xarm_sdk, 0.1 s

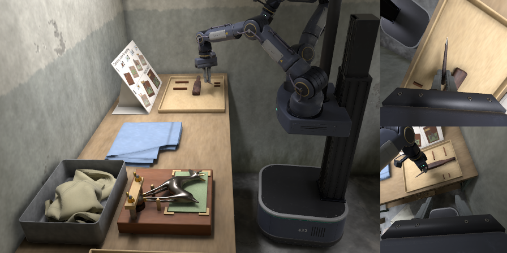R 314 -198 305, 52 9 -85, -5 -99 -14, 57. L 545 -57 89, -7 11 -99, 87 50 0, 10. Base. Camera 290 1581 731, 19 -85 -49, -98 -19 -5
right.set_servo_cartesian([313.7, -198.0, 304.9, -170.8, -30.4, -7.8])
right.set_gripper_position(437)
left.set_servo_cartesian([545.2, -57.4, 89.0, -180.0, -7.6, 119.9])
left.set_gripper_position(75)
base.move(0.0, 0.0, 0.0)

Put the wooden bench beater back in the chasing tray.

right.set_servo_cartesian([313.0, -198.3, 305.1, -170.8, -30.5, -7.8])
left.set_servo_cartesian([544.7, -58.1, 89.5, -180.0, -7.6, 119.9])
left.set_gripper_position(0)
base.move(5.6, -15.3, -6.4)
